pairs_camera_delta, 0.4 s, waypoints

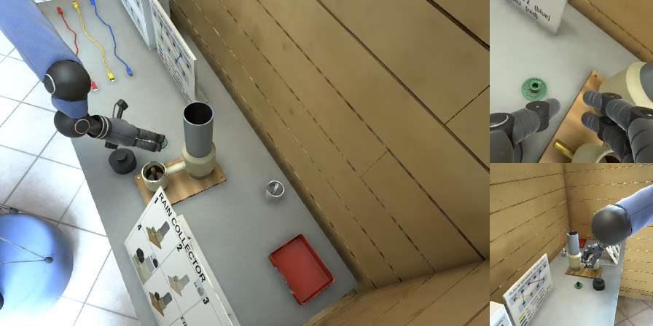R -292 -75 952, 42 8 91, 84 34 -42, 27, tips 0 -25 176, 15 24 178, -15 24 178. Base. Camera 971, 12 -49 -87

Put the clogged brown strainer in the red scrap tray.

position x=+12 y=+42 z=-78 rotation rx=-3.1 ry=+5.1 rz=+9.2 grip=-1 thumb thumb_x=+0 thumb_y=+0 thumb_z=+0 index index_x=+0 index_y=+0 index_z=+0 middle middle_x=+0 middle_y=+0 middle_z=+0 | base forward=+0 left=+0 turn_left=+0.0
